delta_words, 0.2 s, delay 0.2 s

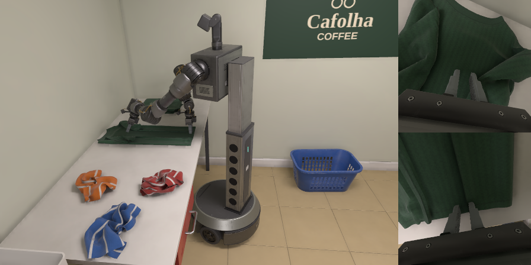R -99 896 1755, 1 100 0, 14 0 99, 20. L -562 890 1808, -47 88 -1, -4 -1 100, 23. Base. Camera 1723, -2 46 89, 100 4 0

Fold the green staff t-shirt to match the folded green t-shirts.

R left 2 up 11 near 10 tipaway 0 open 12 L left 9 up 15 near 8 tipnear 1 cw 2 tipleft 1 open 11
